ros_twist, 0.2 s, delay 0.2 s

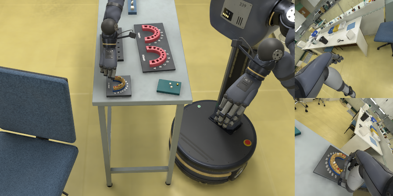R 538 -289 47, -1 0 -100, 69 72 0, 8, tips 18 30 106, 18 63 107, 6 43 74, -10 41 66, -22 39 60. L 534 298 334, 0 0 -100, -100 0 0, 96, tips 15 12 123, 21 -106 124, 4 -106 125, -13 -107 122, -28 -104 102. Base. Camera 1223 611 1178, -47 -46 -75, -73 69 3

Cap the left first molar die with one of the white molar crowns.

right_twist: {linear: {x: -0.036, y: 0.040, z: 0.166}, angular: {x: -0.19, y: 0.23, z: -0.47}}
right_gripper: {position: 0.009}
right_thumb: {thumb_x: 0.000, thumb_y: 0.000, thumb_z: 0.000}
right_index: {index_x: 0.000, index_y: 0.000, index_z: 0.000}
right_middle: {middle_x: 0.000, middle_y: 0.000, middle_z: 0.000}
right_ring: {ring_x: 0.000, ring_y: 0.000, ring_z: 0.000}
right_little: {little_x: 0.000, little_y: 0.000, little_z: 0.000}
left_twist: {linear: {x: 0.000, y: 0.000, z: 0.000}, angular: {x: 0.00, y: 0.00, z: 0.00}}
left_gripper: {position: 0.096}
left_thumb: {thumb_x: 0.000, thumb_y: 0.000, thumb_z: 0.000}
left_index: {index_x: 0.000, index_y: 0.000, index_z: 0.000}
left_middle: {middle_x: 0.000, middle_y: 0.000, middle_z: 0.000}
left_ring: {ring_x: 0.000, ring_y: 0.000, ring_z: 0.000}
left_little: {little_x: 0.000, little_y: 0.000, little_z: 0.000}
cmd_vel: {linear: {x: 0.000, y: 0.000}, angular: {z: 0.00}}
